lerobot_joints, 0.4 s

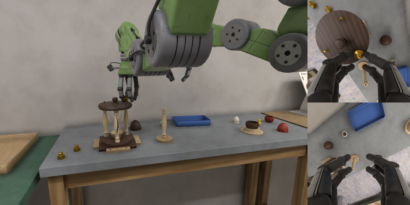R joints 0 2 97 16 115 154 -101, 543 -194 262, 0 0 -100, -80 -60 0, 37, tips 18 -27 147, 18 26 147, -18 26 147, -18 -26 147. L joints -18 28 40 47 65 -153 -148, 598 29 190, 0 0 -100, 63 -78 0, 21, tips 18 19 147, 18 -18 147, -18 -18 147, -18 18 147. Torso joints 816. Base. Camera -131 440 334, 79 -58 -20, -60 -80 -1
{"right_j1.pos": -0.4, "right_j2.pos": 2.4, "right_j3.pos": 97.0, "right_j4.pos": 15.7, "right_j5.pos": 115.4, "right_j6.pos": 153.6, "right_j7.pos": -101.1, "right_grip.pos": 29, "right_thumb_x.pos": 18.4, "right_thumb_y.pos": -26.5, "right_thumb_z.pos": 146.7, "right_index_x.pos": 18.4, "right_index_y.pos": 26.0, "right_index_z.pos": 146.7, "right_middle_x.pos": -18.4, "right_middle_y.pos": 26.0, "right_middle_z.pos": 146.7, "right_ring_x.pos": -18.4, "right_ring_y.pos": -26.0, "right_ring_z.pos": 146.7, "left_j1.pos": -18.0, "left_j2.pos": 28.2, "left_j3.pos": 40.4, "left_j4.pos": 46.5, "left_j5.pos": 64.5, "left_j6.pos": -153.2, "left_j7.pos": -148.3, "left_grip.pos": 17, "left_thumb_x.pos": 18.4, "left_thumb_y.pos": 18.5, "left_thumb_z.pos": 147.1, "left_index_x.pos": 18.4, "left_index_y.pos": -18.5, "left_index_z.pos": 147.1, "left_middle_x.pos": -18.4, "left_middle_y.pos": -17.8, "left_middle_z.pos": 146.8, "left_ring_x.pos": -18.4, "left_ring_y.pos": 17.8, "left_ring_z.pos": 146.7, "t1.pos": 816.5, "forward.pos": 0.0, "left.pos": 0.0, "turn_left.pos": 0.0}

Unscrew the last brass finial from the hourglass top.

{"right_j1.pos": -0.4, "right_j2.pos": 2.4, "right_j3.pos": 97.0, "right_j4.pos": 15.7, "right_j5.pos": 115.4, "right_j6.pos": 153.6, "right_j7.pos": -101.1, "right_grip.pos": 29, "right_thumb_x.pos": 18.4, "right_thumb_y.pos": -26.7, "right_thumb_z.pos": 146.7, "right_index_x.pos": 18.4, "right_index_y.pos": 26.3, "right_index_z.pos": 146.8, "right_middle_x.pos": -18.4, "right_middle_y.pos": 26.3, "right_middle_z.pos": 146.8, "right_ring_x.pos": -18.4, "right_ring_y.pos": -26.3, "right_ring_z.pos": 146.8, "left_j1.pos": -17.9, "left_j2.pos": 28.0, "left_j3.pos": 39.3, "left_j4.pos": 48.2, "left_j5.pos": 65.7, "left_j6.pos": -154.5, "left_j7.pos": -156.3, "left_grip.pos": 3, "left_thumb_x.pos": 18.4, "left_thumb_y.pos": 9.1, "left_thumb_z.pos": 143.5, "left_index_x.pos": 18.4, "left_index_y.pos": -6.1, "left_index_z.pos": 142.5, "left_middle_x.pos": -18.4, "left_middle_y.pos": -6.5, "left_middle_z.pos": 142.8, "left_ring_x.pos": -18.4, "left_ring_y.pos": 6.5, "left_ring_z.pos": 142.7, "t1.pos": 816.4, "forward.pos": 0.0, "left.pos": 0.0, "turn_left.pos": 0.0}
